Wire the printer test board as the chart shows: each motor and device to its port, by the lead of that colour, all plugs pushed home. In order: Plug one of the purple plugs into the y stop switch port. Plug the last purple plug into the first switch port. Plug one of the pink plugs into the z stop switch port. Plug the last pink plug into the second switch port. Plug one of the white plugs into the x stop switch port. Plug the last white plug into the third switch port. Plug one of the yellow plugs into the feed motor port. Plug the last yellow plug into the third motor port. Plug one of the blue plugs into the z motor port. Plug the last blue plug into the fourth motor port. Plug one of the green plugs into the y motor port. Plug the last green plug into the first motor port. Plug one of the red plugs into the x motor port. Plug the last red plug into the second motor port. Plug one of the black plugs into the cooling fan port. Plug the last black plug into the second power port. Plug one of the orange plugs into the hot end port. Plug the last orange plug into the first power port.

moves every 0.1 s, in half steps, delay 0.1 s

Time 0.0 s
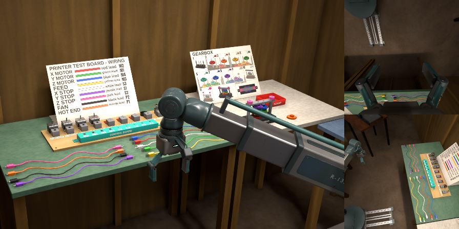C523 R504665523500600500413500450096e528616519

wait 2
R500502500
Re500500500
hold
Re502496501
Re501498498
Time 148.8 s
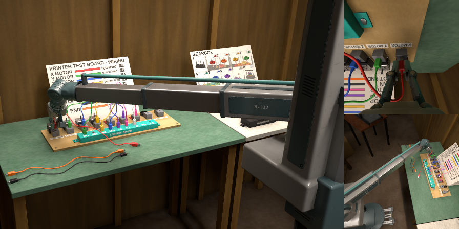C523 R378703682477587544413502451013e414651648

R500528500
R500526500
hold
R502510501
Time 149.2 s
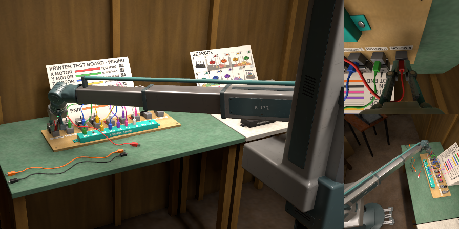C523 R378705682476586545413502451013e414653647

R502504501
R502500501
R502498501
R500496500
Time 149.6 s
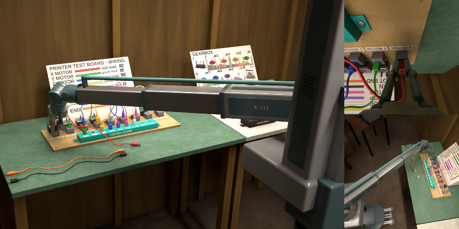C523 R378705682477587544413502451013e415653648

hold
hold
R502498501500500500514
R502498501500500500508
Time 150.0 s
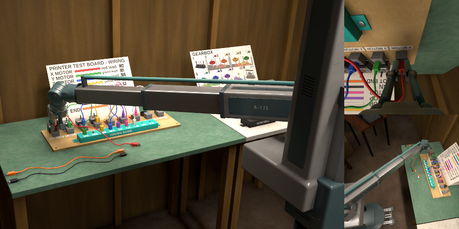C523 R378705682477587544413502451013e414652648

hold
hold
hold
hold
R502490494
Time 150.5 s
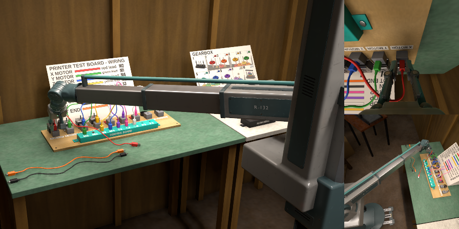C523 R378705682477587544413502451021e414652648

R507472485
R514446471
R523418457
R533398441
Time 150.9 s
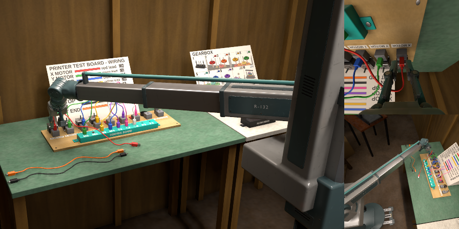C523 R380699679477587544413502451021e415648646

R544390424
R555402407500500500503
R563422391
R580450390496494495500
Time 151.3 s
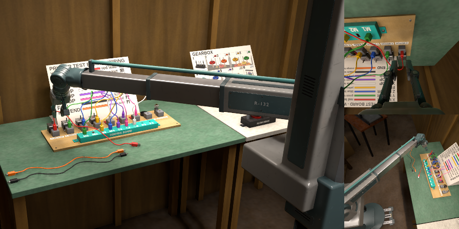C523 R388681665477587544413502451021e423632634

R597474396487484487500
R610498428477472476500
R613518465469460466500
R606534501464452460500
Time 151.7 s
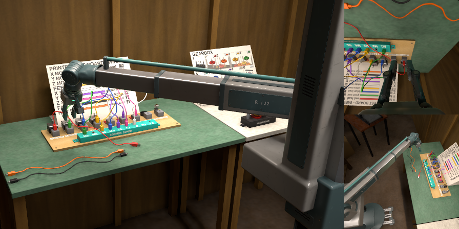C523 R405677649481592534419505441024e438624621

R601542524461448456500
R599546535461446456500
R599546542464446453500
R603548547467448451500
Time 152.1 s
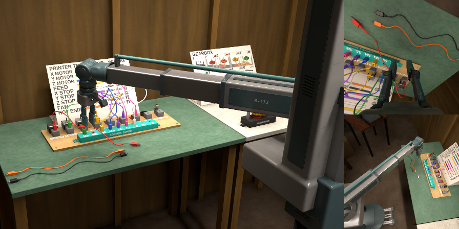C523 R423684652499600510443507418024e446626635

R605550551471448448500
R608552555476448444500
R610550558482448443500
R607552559484448443500
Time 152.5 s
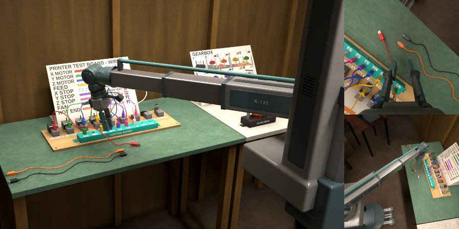C523 R442692661529596498474505404024e448634649

R604548560488450445500
R590542553491456451500
R568532541496466462500
R544522528497478475500
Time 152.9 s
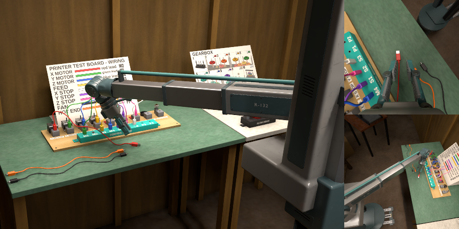C523 R459700670556582503504502400024e449648656

R523512517
hold
R502502501501498498500
R500500500
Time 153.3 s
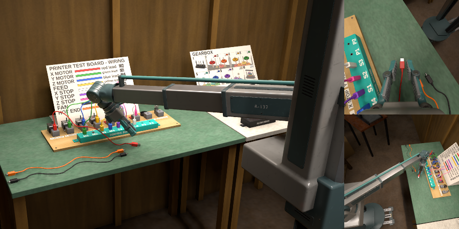C523 R463702673563578507511500401024e449654657

hold
hold
R500516500
R500534500499502502500
R500552500499504502500
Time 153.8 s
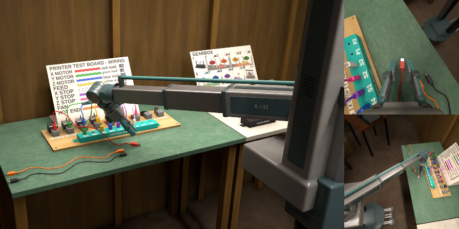C523 R463703673563577508511501401024e449654657

R500558500
R500552500
R500540500498502499494
R500522500
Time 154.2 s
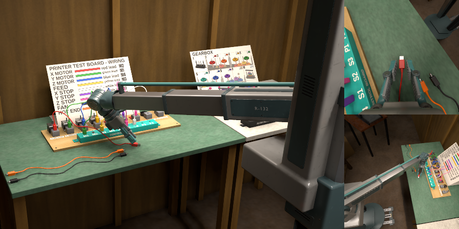C523 R463711672562578506509500400024e449663657

hold
hold
R500500500500496500500
R499500502502484494500
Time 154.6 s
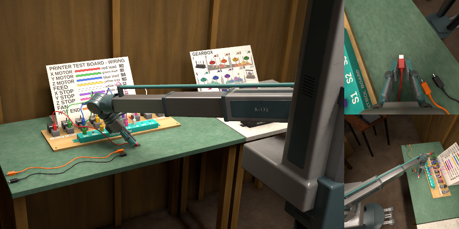C523 R463715672563578505509500400018e449665658

R497500501502470485500
R497500501507460474500
R498500499510454466500
R500500500515454462500
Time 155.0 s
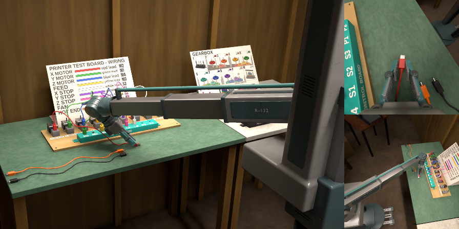C523 R463715673567573516523500403018e447668653

R500500500515456462500
R500502500513470473500
R500500500507484485491
R500500500503496495491
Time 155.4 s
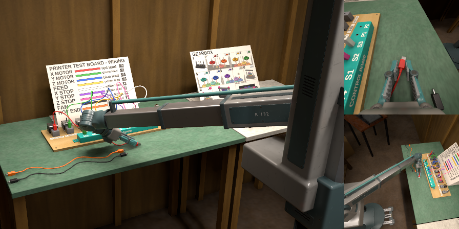C523 R463715673574555539547500412018e443677641

R500500500500500500491
hold
hold
R500500500500500500492
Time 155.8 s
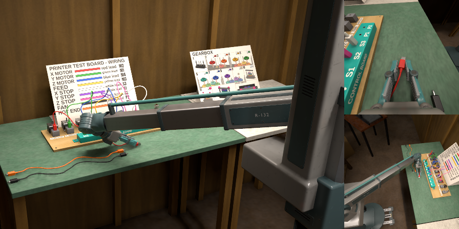C523 R463715673574553541549500413016e443678640

R500500500500500500492
R500500500500500500492
hold
hold
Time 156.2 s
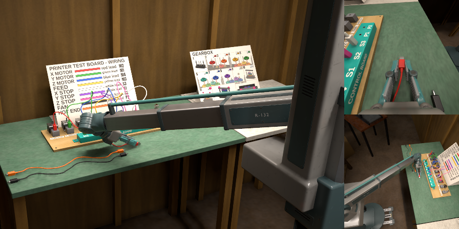C523 R463715673574553541549500413015e443678640

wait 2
R499478497502504501500
R497458493501510506500
R492450483503528521500
R485458471502546537500
R480470461507560545500
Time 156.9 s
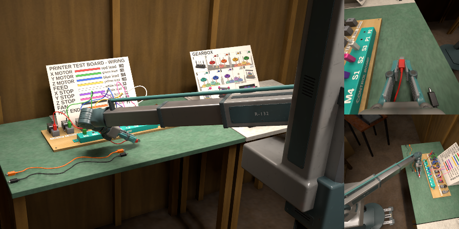C523 R463710671574556537543503410015e443672641

R476474459509566546500
R476476456512570541500
R475476458512570536500
R478476457512570529500
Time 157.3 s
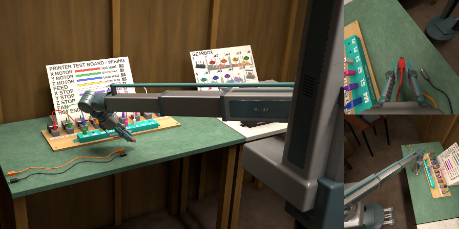C523 R459704664566574514504515401015e444658646

R476476459511570524500
R476476459510572518500
R476476459506574516500
R476476459505574518500
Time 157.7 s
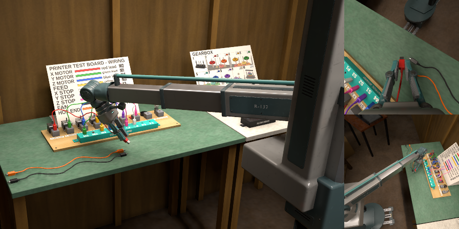C523 R455700657555583493460519410015e446649650

R475476461508572521500
R474478467511570524500
R472478473515570524500
R471482482519572522500
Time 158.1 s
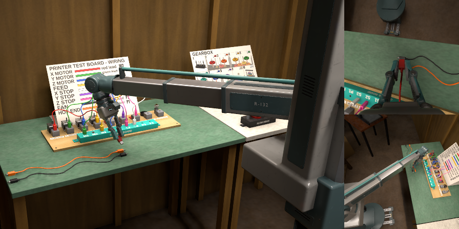C523 R450696650537590477424516437015e451642652

R470484488523572520500
R469488497526572514500
R467490503529570511500
R466492512530570505500
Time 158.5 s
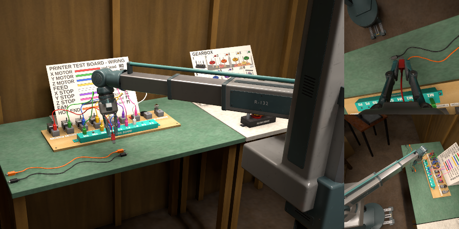C523 R445693648516596478403511478015e458637649

R467494519531570501500
R468498527531570496500
R468500534532570494500
R468502539533570490500
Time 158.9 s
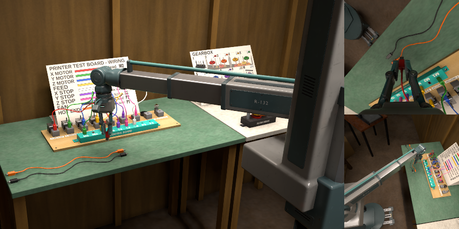C523 R439692650508599491403510522015e457634645

R467504541532570487500
R466506545531568484500
R463506550531568484500
R454512565532562483500
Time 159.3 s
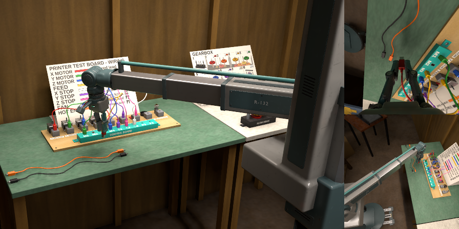C523 R433693658515599506422508562015e448635644

R443518578532554480500
R437526588525536480500
R438526589515518484500
R451522576
